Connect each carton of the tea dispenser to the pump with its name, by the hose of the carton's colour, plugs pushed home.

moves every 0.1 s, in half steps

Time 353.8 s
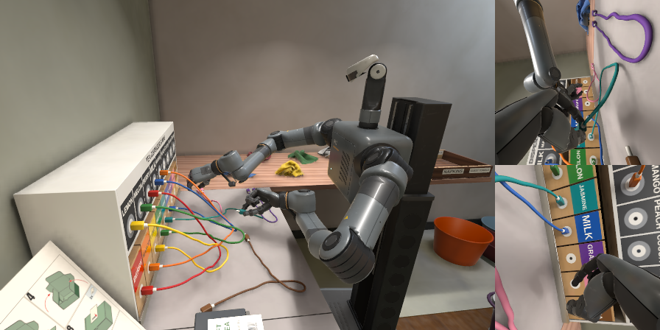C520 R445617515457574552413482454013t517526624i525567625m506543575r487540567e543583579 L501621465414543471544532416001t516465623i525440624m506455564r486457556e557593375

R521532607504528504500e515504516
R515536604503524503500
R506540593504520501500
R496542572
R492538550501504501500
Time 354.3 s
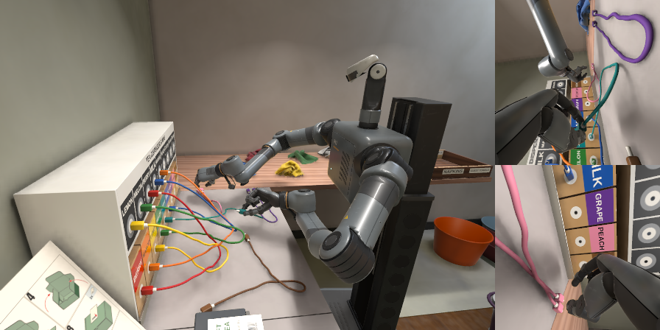C520 R449627542469571563405481474013t517526624i525567625m506543575r487540567e550585587 L501620465414543471544532416001t516465623i525440624m506455564r486457556e557593375

R494524527
R498512511
hold
hold
hold
R496506513t500504500i500496500
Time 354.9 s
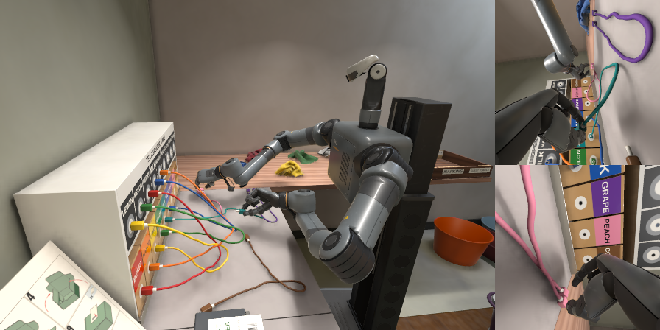C520 R448630546468571563405480475013t517526624i525567625m506543575r487540567e551586587 L501620465414543471544532416001t516465623i525440624m506455564r486457556e557593375

R494510521t500505500i500495500
R491512530i500495500
R490512529t500504500i500495500
R491512527t500504500i500495500
R494512521t500504500i500495500
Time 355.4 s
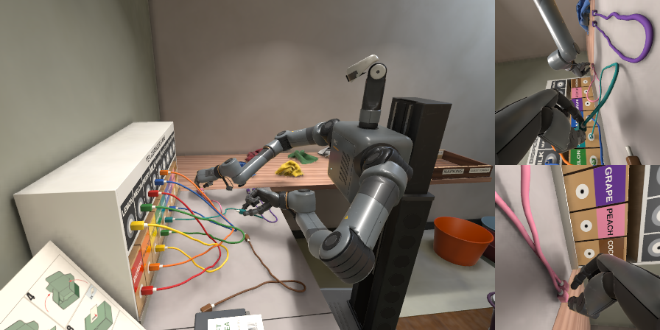C520 R446632552468571563405480475003t517532624i525560625m506543575r487540567e553585588 L501620465414543471544532416001t516465623i525440624m506455564r486457556e557593375

R496514516t500504500i500495500
R497518509t500504500i500495500
R500518503t500504500i500494500e484500485
R503520503t500505500
R512522505t500505500i500496499
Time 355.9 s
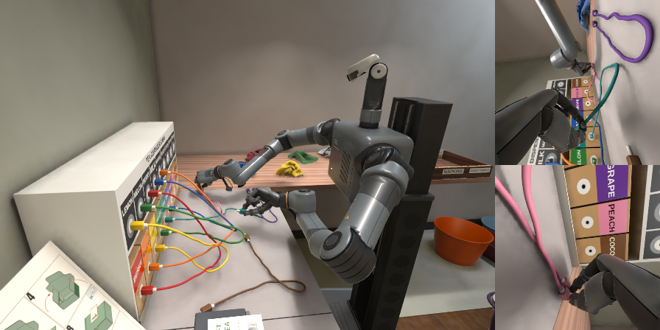C520 R445633554468570564406479475000t517538624i524554626m506543575r487540567e553585589 L501620465414543471544532416001t516465623i525440624m506455564r486457556e557592375

R519522506t500501500i500496499
R524522509t501506498i499488496m500500499r500500499
R524520509t502514494i499482492m500500497r500500497 Lt505484495i498517493
R524516509i499483493
R524514509t501508497i499488495m500500497r500500497
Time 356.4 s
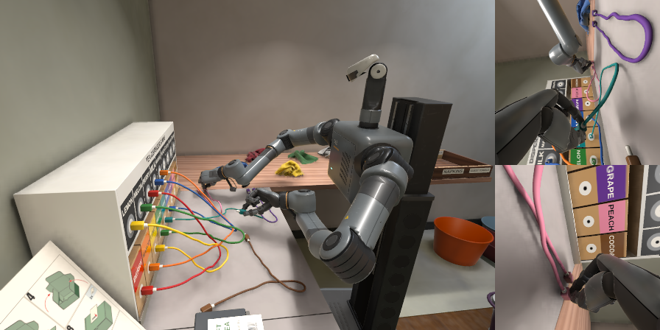C520 R450634555467570563406479474000t516542623i524550625m506543573r487540565e556585592 L501620465414543471544532416001t516466623i525440624m506455564r486457556e557592375

R524514509t503514495i499482492m500500497r500500497
R523514510t504522490i498474486m500500497r500500497
R516514509m500500497r500500497
Rm500500497r500500497
Rm500500497
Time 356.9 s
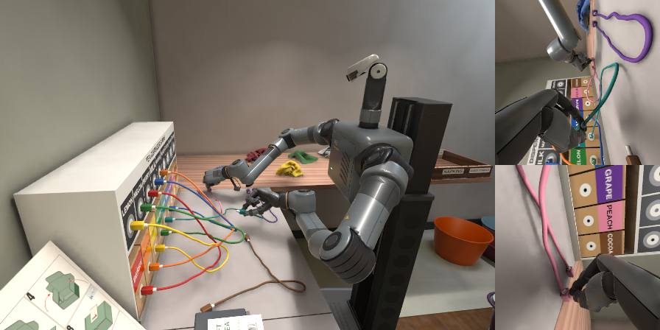C520 R455634555467570563406479474000t512547621i523546623m506544568r487540560e559584594 L501620465414543471544532416001t516466623i525440624m506455564r486457556e557592375

R503514506t507517492m500500497r500501498
Rt507512495i499486492m500500497r500501498
Rt504497502i500504502m500500497r500501497
Rt504494502i501508503m500501499r500502499
R500514503t503494502i501508503m500500503r500500503
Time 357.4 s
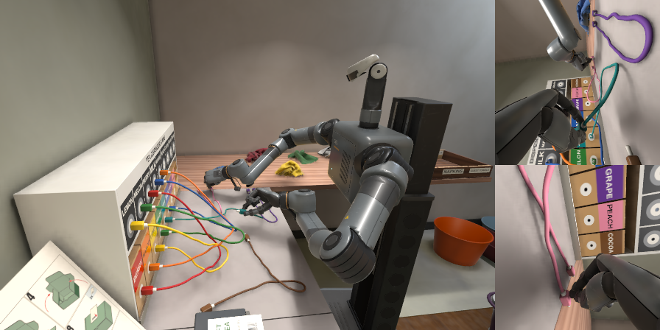C520 R455634556468570563405480475000t512546621i523544622m506544564r487542557e559584594 L501620465414543471544532416001t516466623i525440624m506455564r486457556e557592375

R500514503m500500506r500499506
Rt503497501m500499506r500499506
Rm500500504
Rt502498501r500500502
R500510503t501497501i500507503m500500501
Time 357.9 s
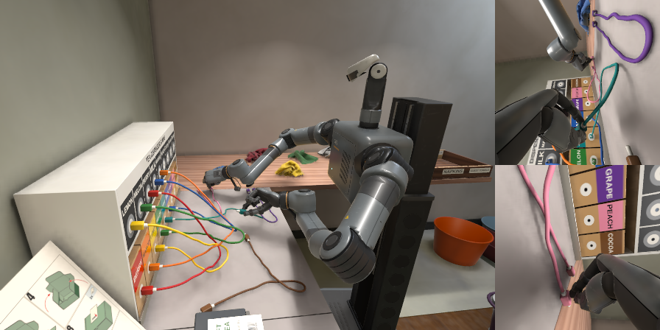C520 R455634556468570563405480475000t512544621i523543622m506544571r487541563e559584594 L501620465414543471544532416001t516466623i525440624m506455564r486457556e557592375

R500500503t500491501i501513504m500500502r500499502
R500490497t502483501i502520504m500500503r500500502
R501484482t501481501i502518502r500500503
R502484469t502488501i501514500
R502490466t502494501i501507500r500500501
